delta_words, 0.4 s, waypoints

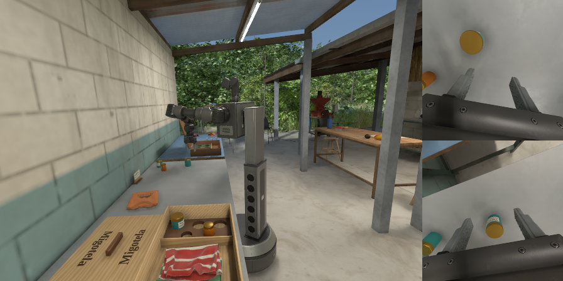R -228 430 1955, 0 100 0, 99 0 -12, 78. L -210 431 1798, 0 100 0, 93 0 -38, 67. Base. Camera 602, -1 19 98, 100 5 0

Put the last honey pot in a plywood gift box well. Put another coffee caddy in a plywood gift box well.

R left 1 down 34 L left 1 down 34 B500500500
